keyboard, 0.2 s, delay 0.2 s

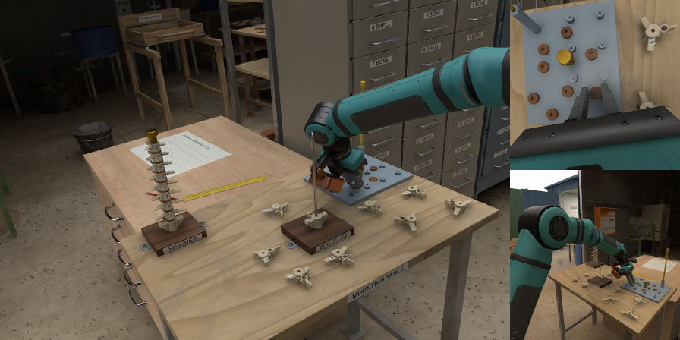R 213 569 1056, 36 88 30, 64 0 -77, 23. Camera 605, -4 43 90, 99 10 0

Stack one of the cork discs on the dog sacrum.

> a17 r47 s11 x3
